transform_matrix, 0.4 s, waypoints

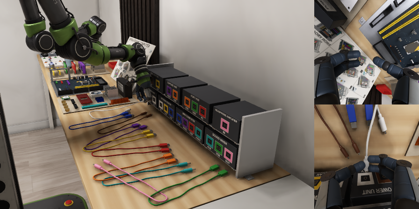R 537 -28 833, 8 9 -99, -8 99 9, 4, tips 0 -11 128, 12 11 130, -12 9 131. L 464 440 927, 31 -2 -95, -67 71 -23, 26, tips 0 22 130, 12 -21 130, -12 -21 130. Base. Camera 50 -1200 1305, 40 84 -36, 90 -43 0
right matrix: -0.994 -0.078 0.080 0.537 -0.070 0.993 0.094 -0.028 -0.087 0.087 -0.992 0.833; gripper: 0.004; thumb: 0.000 -0.011 0.128; index: 0.012 0.011 0.130; middle: -0.012 0.009 0.131
left matrix: -0.679 -0.666 0.310 0.464 -0.705 0.709 -0.020 0.440 -0.206 -0.232 -0.951 0.927; gripper: 0.026; thumb: 0.000 0.022 0.130; index: 0.012 -0.021 0.130; middle: -0.012 -0.021 0.130
base: 0.000 0.000 0.000

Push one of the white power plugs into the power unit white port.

right matrix: -0.990 -0.113 0.088 0.541 -0.105 0.990 0.095 -0.032 -0.098 0.085 -0.992 0.833; gripper: 0.000; thumb: 0.000 -0.005 0.125; index: 0.012 0.003 0.126; middle: -0.012 0.003 0.127
left index: 0.012 -0.021 0.131; middle: -0.012 -0.021 0.131
